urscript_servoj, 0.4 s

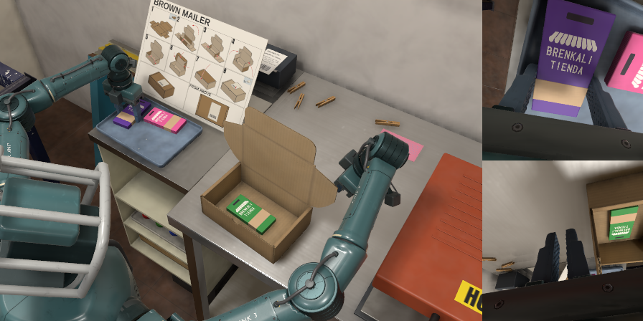R joints 116 35 -100 47 -55 96 -72, 594 -265 165, 11 41 -91, -99 4 -10, 10. L joints 111 56 -109 69 102 -93 24, 527 430 17, 1 -1 -100, 20 -98 1, 57. Torso joints 266. Base. Camera -92 -545 1041, 51 43 -75, 64 -77 0
servoj([2.0293, 0.6065, -1.7540, 0.8153, -0.9612, 1.6726, -1.2608]) # right
rq_move(231) # right
servoj([1.9426, 0.9742, -1.9002, 1.2127, 1.7759, -1.6187, 0.4124]) # left
rq_move(122) # left
set_torso([0.266])
set_base([0.000, 0.000, 0.0000])

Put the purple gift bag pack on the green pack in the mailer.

servoj([2.0281, 0.6089, -1.7542, 0.8192, -0.9615, 1.6702, -1.2603]) # right
servoj([2.0311, 0.9367, -1.9118, 1.1590, 1.8076, -1.7033, 0.3866]) # left
rq_move(130) # left
set_torso([0.267])
